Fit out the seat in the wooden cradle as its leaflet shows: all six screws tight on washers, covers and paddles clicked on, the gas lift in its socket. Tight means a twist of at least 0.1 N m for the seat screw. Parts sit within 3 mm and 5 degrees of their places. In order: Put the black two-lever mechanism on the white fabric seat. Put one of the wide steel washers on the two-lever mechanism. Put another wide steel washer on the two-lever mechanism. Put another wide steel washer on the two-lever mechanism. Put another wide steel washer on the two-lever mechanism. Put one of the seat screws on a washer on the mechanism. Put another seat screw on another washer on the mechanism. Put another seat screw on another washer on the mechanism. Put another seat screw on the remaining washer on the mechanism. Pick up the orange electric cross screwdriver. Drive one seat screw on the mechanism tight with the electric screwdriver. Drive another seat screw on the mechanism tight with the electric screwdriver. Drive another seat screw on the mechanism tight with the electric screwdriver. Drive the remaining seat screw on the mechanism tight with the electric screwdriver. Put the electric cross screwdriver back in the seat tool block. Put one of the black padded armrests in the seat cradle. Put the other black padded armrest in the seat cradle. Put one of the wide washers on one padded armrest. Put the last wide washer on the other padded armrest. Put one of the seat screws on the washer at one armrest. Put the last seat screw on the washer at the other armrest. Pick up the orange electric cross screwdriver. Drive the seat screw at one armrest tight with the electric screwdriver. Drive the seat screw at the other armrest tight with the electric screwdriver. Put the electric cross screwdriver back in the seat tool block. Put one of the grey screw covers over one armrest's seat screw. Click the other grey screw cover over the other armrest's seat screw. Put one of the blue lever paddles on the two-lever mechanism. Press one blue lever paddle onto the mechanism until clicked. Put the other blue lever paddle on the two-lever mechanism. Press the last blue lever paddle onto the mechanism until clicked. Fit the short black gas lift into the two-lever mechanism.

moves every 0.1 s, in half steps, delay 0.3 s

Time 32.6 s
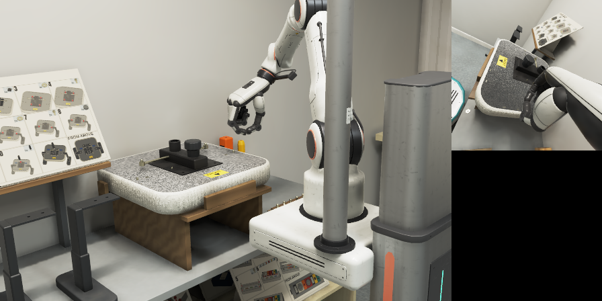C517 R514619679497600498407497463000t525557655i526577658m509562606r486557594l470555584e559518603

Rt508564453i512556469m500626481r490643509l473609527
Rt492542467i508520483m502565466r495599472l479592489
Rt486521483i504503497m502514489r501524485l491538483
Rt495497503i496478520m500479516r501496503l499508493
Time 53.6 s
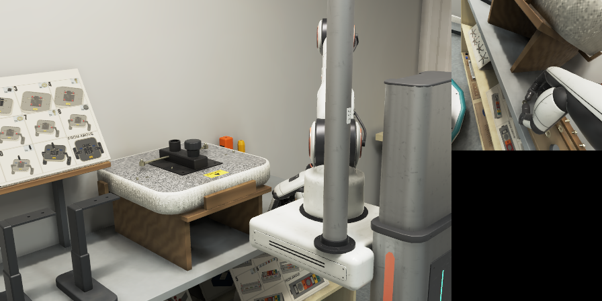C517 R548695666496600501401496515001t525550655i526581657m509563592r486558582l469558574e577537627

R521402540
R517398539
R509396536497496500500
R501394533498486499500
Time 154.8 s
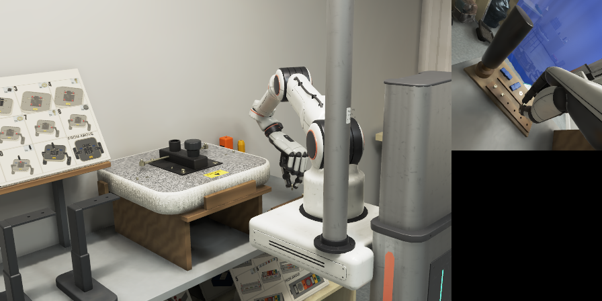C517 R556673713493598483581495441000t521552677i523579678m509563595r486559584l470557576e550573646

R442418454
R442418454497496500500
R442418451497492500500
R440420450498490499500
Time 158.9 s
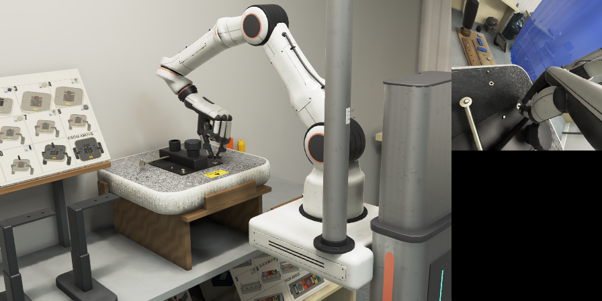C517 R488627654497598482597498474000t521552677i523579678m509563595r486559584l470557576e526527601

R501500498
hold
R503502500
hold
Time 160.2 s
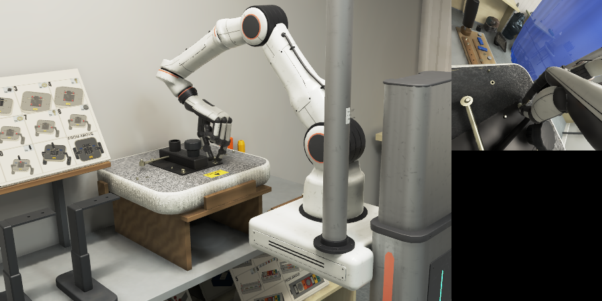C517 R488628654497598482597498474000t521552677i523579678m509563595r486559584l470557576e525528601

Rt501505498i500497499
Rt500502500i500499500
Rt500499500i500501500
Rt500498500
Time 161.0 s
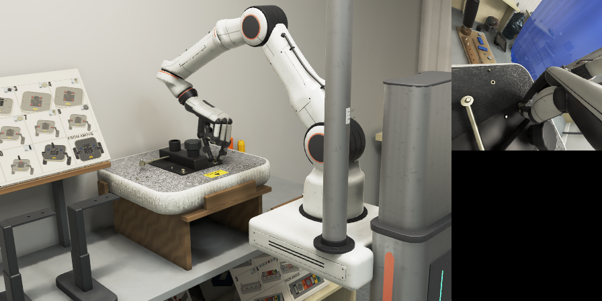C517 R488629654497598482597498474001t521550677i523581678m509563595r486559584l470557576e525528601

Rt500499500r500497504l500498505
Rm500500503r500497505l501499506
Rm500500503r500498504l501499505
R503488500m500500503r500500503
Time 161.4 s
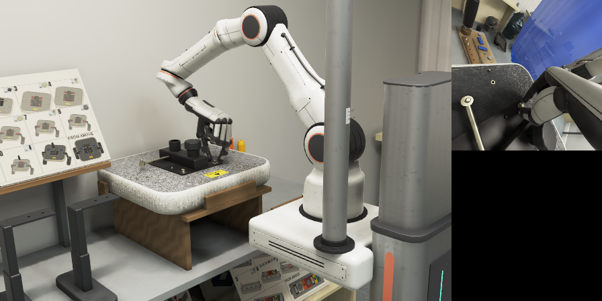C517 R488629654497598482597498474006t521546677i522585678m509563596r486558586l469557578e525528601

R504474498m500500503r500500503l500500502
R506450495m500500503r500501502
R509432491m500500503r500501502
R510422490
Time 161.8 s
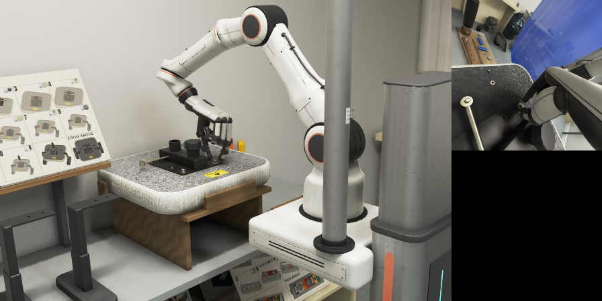C517 R489626654497598483596498474006t521547677i522586678m509563601r486556591l470555584e526527601

R511426488m500499502l501500500
R509446491
R505468493m500499502
R502486497
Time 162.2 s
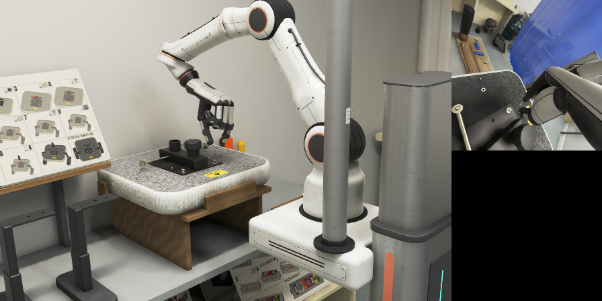C517 R490611652496598483597499474006t521547677i522586678m509563604r486557593l469556584e530522596

hold
hold
hold
Rt500494501i500509502m499500506
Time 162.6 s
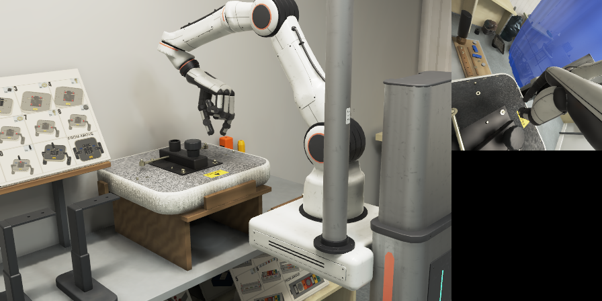C517 R491607651497598483597499474006t521547677i522586678m509562605r486557593l470556584e531522595

Rt499475503i501527503m498505529
Rt500454502i504542502m497534559
Rt501448498i506543499m498568563
Rt501462495i509535496m500578539
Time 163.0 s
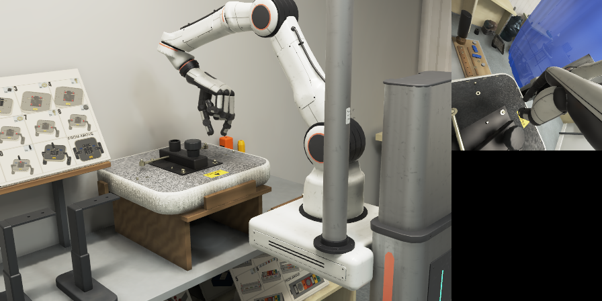C517 R491607651497598482597498474019t521539678i522597681m508561616r486557593l470556584e531522595

Ri508520496m503546511
Rm503524499
hold
hold
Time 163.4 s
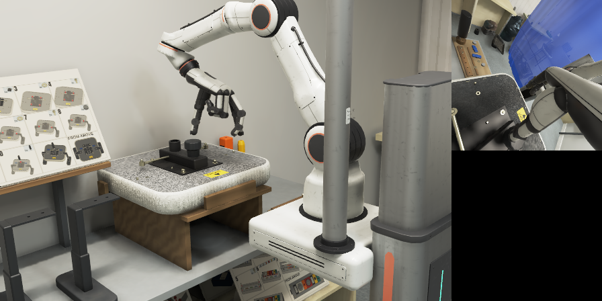C517 R491607651497598482597498474135t521486676i532645678m507640679r486557593l470556584e531522595

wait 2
R503498500t500504501i500498501m500499500
R503500510503496500500t500511501i500491501m500493500
R504504522504494498500t500516501i500486501m500488500
R506510543506488499500t500514500i500489500m500487500
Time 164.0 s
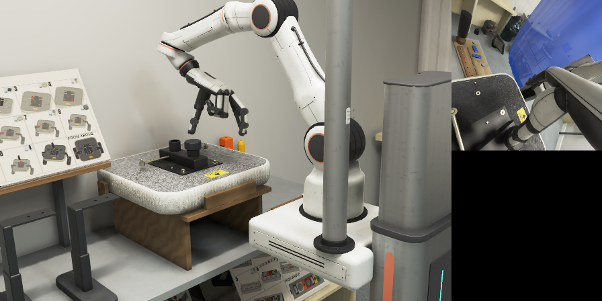C517 R491607651497598482596498474136t521484675i534648677m509649678r486557593l470556584e531522595

R507516566510482500500t500512500i500491499m500488500
R508520582516478499500t500513500i500489500m500488500
R508522592518476498500t500515500i500489500m500488500
R509522597517474500500t500513500i500488500m500488500
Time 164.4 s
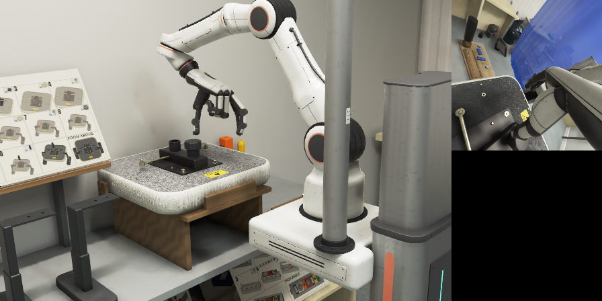C517 R491609658499599486598498481111t522502676i534634678m509636678r486557593l470556584e529524598

R511524599519472501500t500511500i500489500m500488500
R511524599519472501500t500509500i500488500m500488500
R509522597519474504500t500508500i500488500m500488500
R510522600519474504500t500498500i500499500m500499500
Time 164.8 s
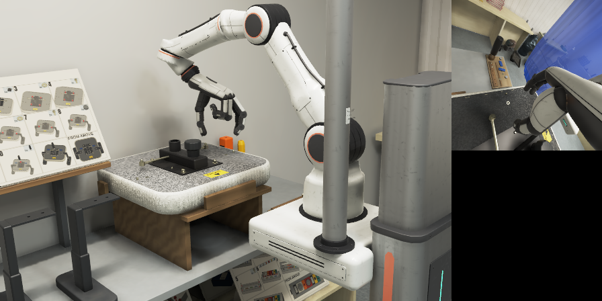C517 R492613677502600495600498496083t522517676i534621678m509622678r486557593l470556584e527527602

R512522597519474504500t500503500i500498500m500498500r500500498l500500498
R511524599520472507500t500501500i500496500m500496500r500500501l500499500
R511522599520472507500t500504500i500495500m500495500r500500501l500500501
R511522599520474507500t500499500i500499500m500501500
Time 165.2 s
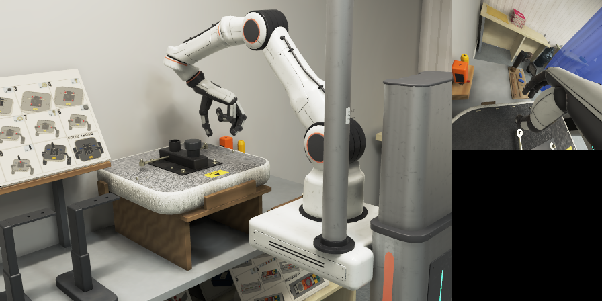C517 R494620702500600508598498519064t522524677i534609678m509610678r486557593l470556584e526532609

R511522599519474508500t500504500i500499500m500499500r500500499l501501499
R512524597519474508500t500501500m500498500r499500500l501500500
R514524601519472511500t500502500i500498500m500498500r500500499
R514524598519472511500t500504500i500497500m500498500r500501497l500500497
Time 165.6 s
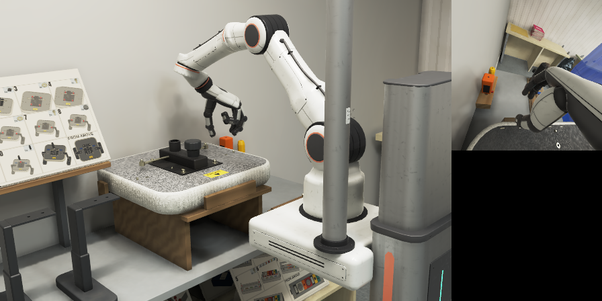C517 R495625724493598518593499538059t522526677i534606678m509607678r486557594l470556585e528535615

R513520595517474510500t500501500i500499500m500499500r500500501l500499500
R511520589515478510500i500501500r500500501l500500501
R510516576513480509500
R509510553511486508500t500499500i500501500
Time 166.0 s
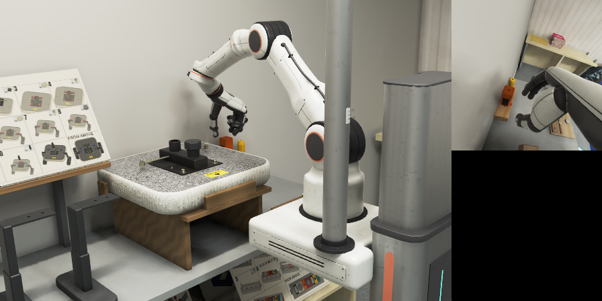C517 R497631746483595526583500556052t522530677i534603678m509604678r486557592l470556583e532541622

R507504532508492506500
R502500514
hold
hold
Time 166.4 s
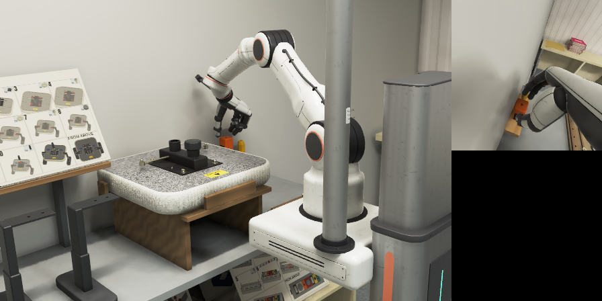C517 R498635761474592529575500566053t522529677i534604678m509604678r486557594l470555585e535545628

hold
hold
hold
R500496497
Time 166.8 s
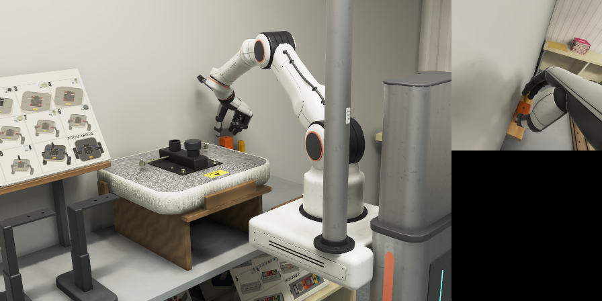C517 R498635762473591530575500567054t522529677i534604678m509604678r486557594l470556585e535546628

hold
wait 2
R501508498500502500500
R500522500500504500500
R500540500
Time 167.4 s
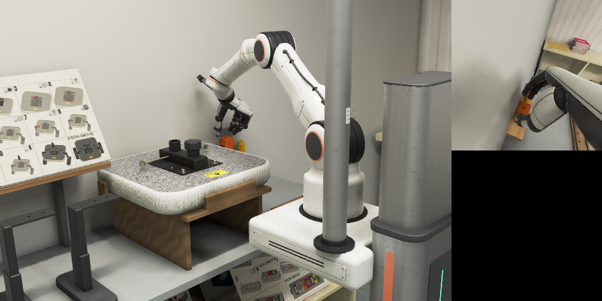C517 R498634762473591531575500567054t522529677i534604678m509604678r486557594l470556585e535546628

R501552498
R502560497
R501556498
R500544497
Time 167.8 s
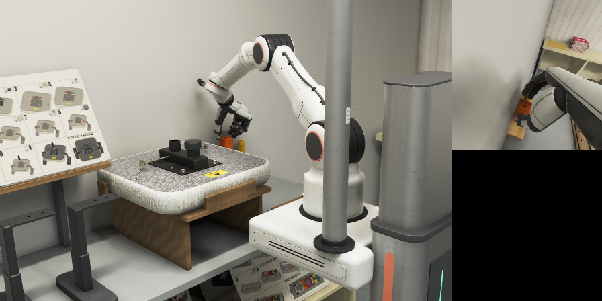C517 R498641763474591531576500565054t522529677i534604678m509604678r486557594l470556585e533549630

R500526497
R500510497
hold
R501498498
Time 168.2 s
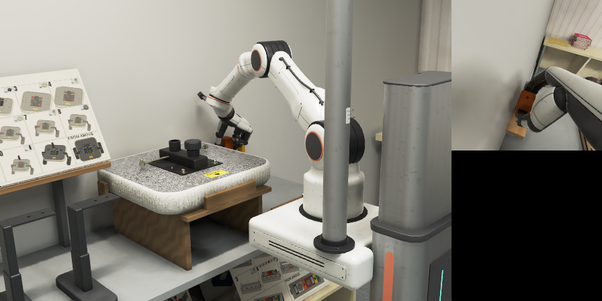C517 R498652763474591531576500565054t522529677i534604678m509604678r486557594l470556585e532553632

hold
Rt500503500i500497500m500498500
Rt500505500i500494500m500495500
hold
Rt500504500i500494500m500495500
Rt500504500i500494500m500495500
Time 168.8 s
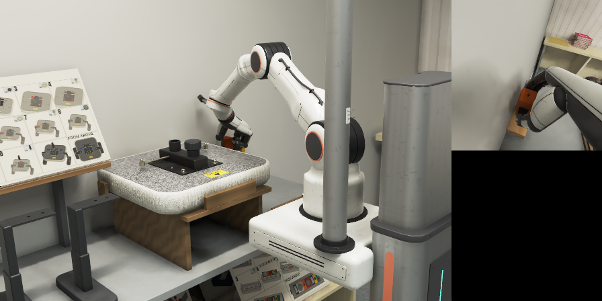C517 R498653763474591531576500565051t522530677i534603678m509603678r486557594l470556585e532554632

Ri500494500m500495500
Rt499499500i500499500m500495500
Rt500507499i499496499m500498499
Rt502523494i498489497m500491497r500501497l501501497
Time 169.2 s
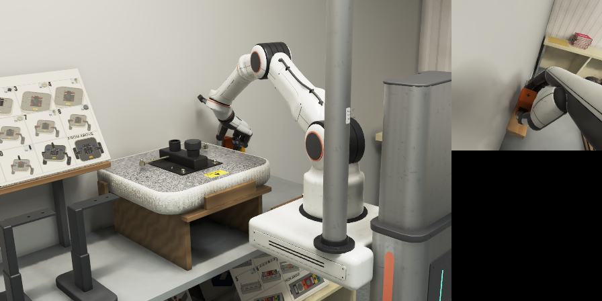C517 R498653763474591531576500565040t522535677i534596678m509597678r486557594l470556585e532554632

Rt503538488i498482495m499485494r500500496
Rt504541486i498479494m499482493r500500496l501501496
Ri497478493m499481492r500500496l501501496
Rr500500496
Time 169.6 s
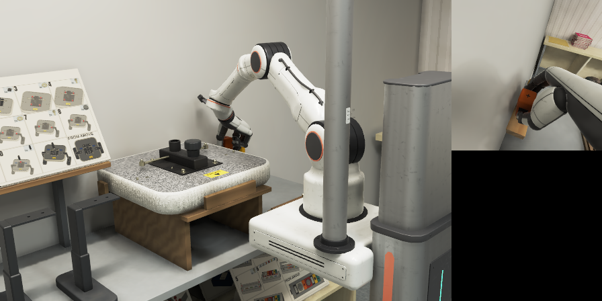C517 R498653763474591531576500565037t522536677i533594678m509595678r486557593l470556584e532554632

Rr500501496l500501497
Rr500501496l500500497
R502496497
R502486497r499501496l500501497
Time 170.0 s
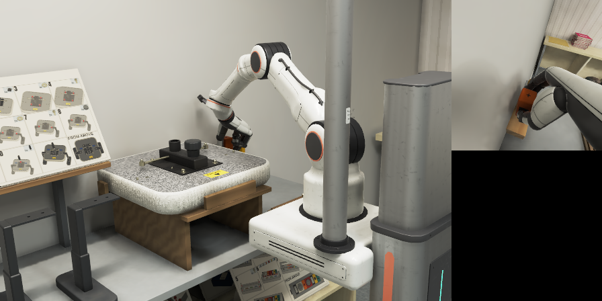C517 R498653763474591531576500565035t521538676i533594678m509595677r486558587l470557579e532554632

R501470498
R500442500r499501497l500501497
R501422498
R501420496r500502498l500501498
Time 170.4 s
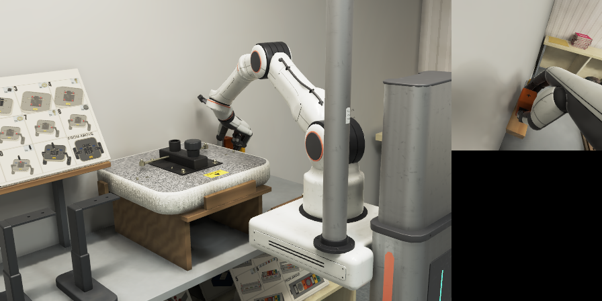C517 R498652763474591531576500565035t521538676i533594678m509595677r486559582l469558575e533552632

R499430494
R496438482500496500500
R490438466500494500500
R483428448500492500500
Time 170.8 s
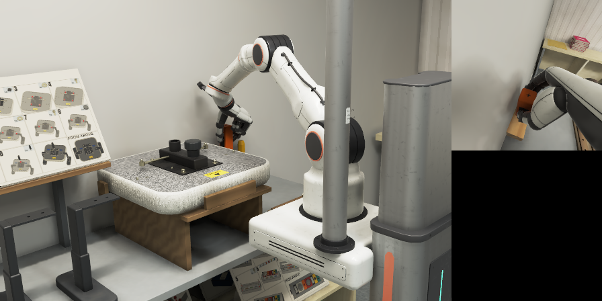C517 R498639762473591531576500565035t521538676i533594678m509595677r486559580l469559573e534547629

R478422438500490500500
R478418431500488500500
R481418430498488499500
R478418431498490499500
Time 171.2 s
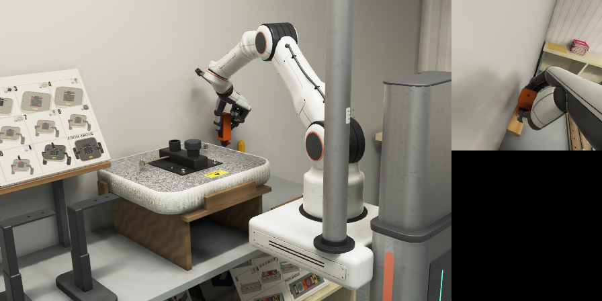C517 R496626756472591530573500568035t521538676i533594678m509595677r486561579l469560572e536538622

R476418431497490500500
R477420429497488500500
R475420428498488499500
R472426426498490499500
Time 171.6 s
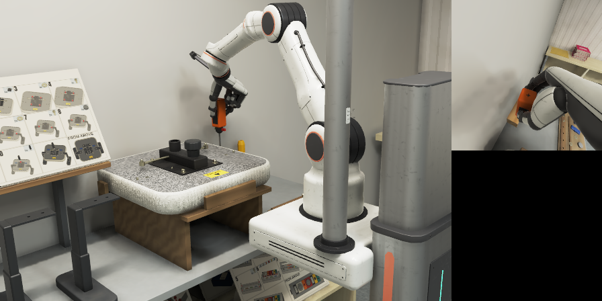C517 R490606739470591529567499574035t521538676i533594678m509595677r486561579l469560572e540523604

R465432421497488500500
R459444417497488500500
R454456413497488500500
R449470410497488500500
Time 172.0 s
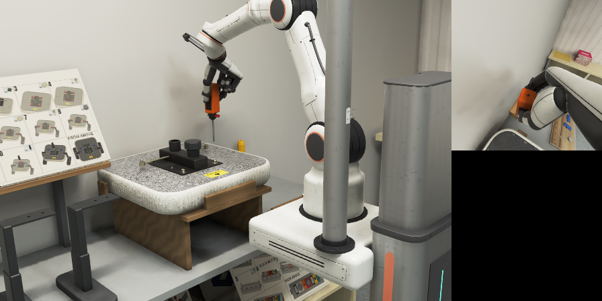C517 R484590723468591526561499579035t521537676i533594678m509595677r486561579l469560572e545515591

R446480410500488500500
R445492409500488500500
R445500412497490500500
R453506425497492500500
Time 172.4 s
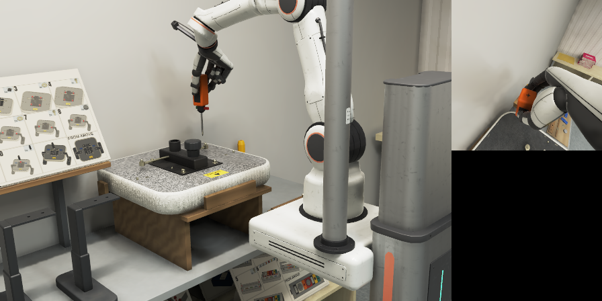C517 R476583707466591523555499584035t521537676i533594678m509595677r486561579l469560572e548512582

R465512443497492500500
R482518467
R493518485
R501510496
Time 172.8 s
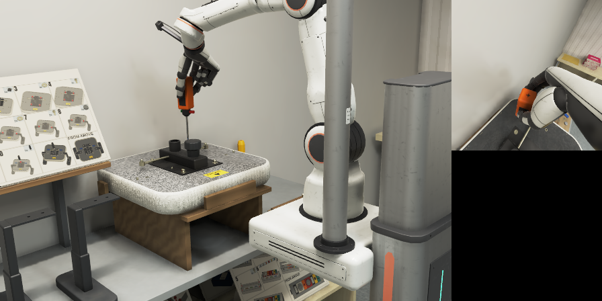C517 R464582688465591522549498587035t521537676i533594678m509595677r486561579l469560572e550510575

hold
hold
R503496500
hold
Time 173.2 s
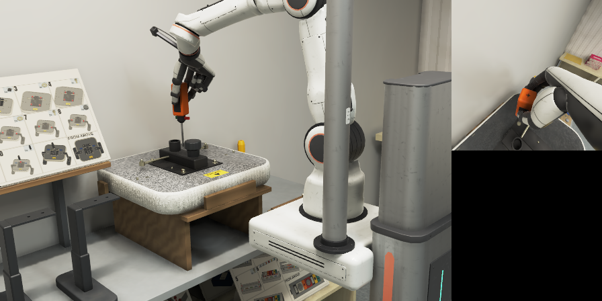C517 R461586684464591520547499588035t521537676i533594678m509595677r486561579l469560572e550510574

hold
hold
R504498501
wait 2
R502496497
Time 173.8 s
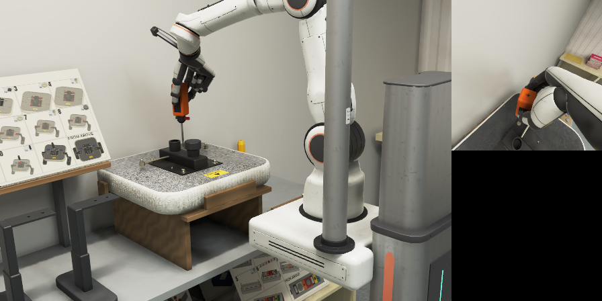C517 R461586684464591520547499588035t521537676i533594678m509595677r486561579l469560572e550510574

hold
R502498497
R500506497
R500510497
R501510498t506540486i498478493
